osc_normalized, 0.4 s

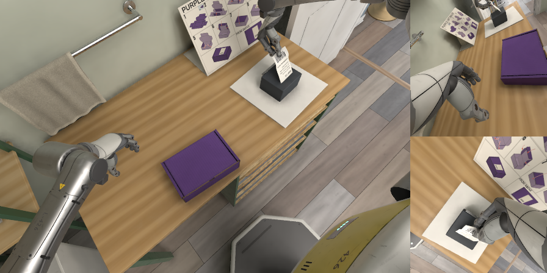R 629 -423 969, -70 -6 -71, 71 6 -70, 0, tips 17 43 134, 25 54 135, 6 56 134, -11 52 131. L 633 237 974, -4 8 -100, -49 87 9, 76, tips 11 -5 134, 25 -97 136, 6 -97 135, -11 -98 131. Base. Camera 246 156 1627, 40 -22 -89, -62 -78 -9

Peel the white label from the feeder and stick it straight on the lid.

[-0.071, -0.003, 0.144, 0.000, 0.000, 0.000, 1.00, 0.000, 0.000, 0.000, 0.000, 0.000, 0.000, 0.000, 0.000, 0.000, 0.000, 0.000, 0.000, 0.000, 0.000, 0.000, 0.000, 0.000, 0.000, -0.46, 0.000, 0.000, 0.000, 0.000, 0.000, 0.000, 0.000, 0.000, 0.000, 0.000, 0.000, 0.000, 0.000, 0.000, 0.000]
